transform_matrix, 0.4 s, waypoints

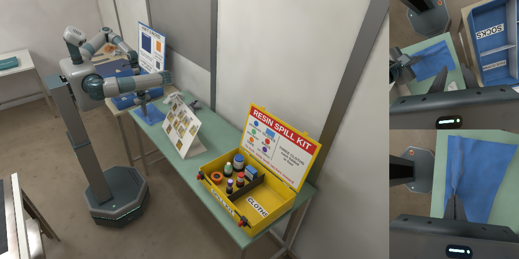R 425 -2 901, 0 0 -100, 100 2 0, 3. L 486 187 1078, 0 0 -100, 19 98 0, 43. Base. Camera -176 -1662 2094, 43 65 -63, 82 -57 -4
right matrix: -0.020 1.000 -0.001 0.425 1.000 0.020 0.004 -0.002 0.004 -0.001 -1.000 0.901; gripper: 0.003
left matrix: -0.982 0.186 0.001 0.486 0.186 0.982 -0.001 0.187 -0.001 -0.001 -1.000 1.078; gripper: 0.043
base: 0.000 0.000 0.000

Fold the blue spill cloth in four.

right matrix: -0.019 1.000 -0.003 0.409 1.000 0.019 0.003 -0.001 0.003 -0.003 -1.000 0.905; gripper: 0.000
left matrix: -0.982 0.186 0.001 0.485 0.186 0.982 -0.001 0.187 -0.001 -0.001 -1.000 1.078
